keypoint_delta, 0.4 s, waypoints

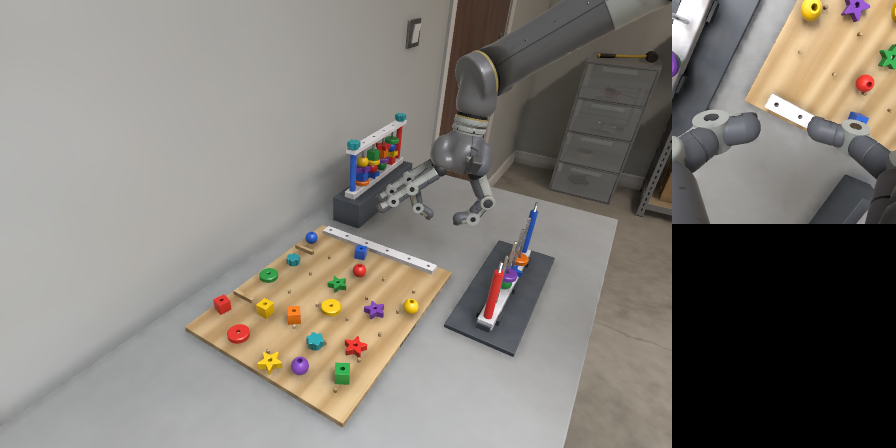R 216 440 742, -17 97 -16, -98 -15 11, 38, tips 0 -32 158, 30 124 157, 0 30 160, -30 125 157. Base. Camera 595, 0 52 85, 100 -1 0

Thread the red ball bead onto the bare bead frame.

R367564502509501509500499489t500500500i500500500m500500500r500499500 B500500500
